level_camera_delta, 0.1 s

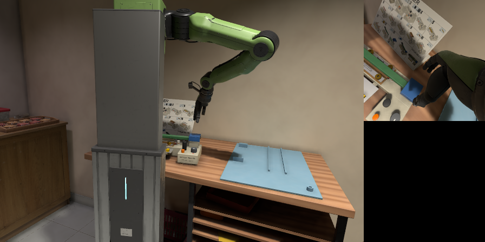R 85 214 1132, -13 99 -9, 0 9 100, 79, tips 15 0 124, 24 93 126, 6 94 126, -10 40 66. Base. Camera 1235, 1 20 98, 100 -4 0

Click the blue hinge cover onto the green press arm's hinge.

R497492501497496501499t500500500i500500500m500500500r500500500 B500500500
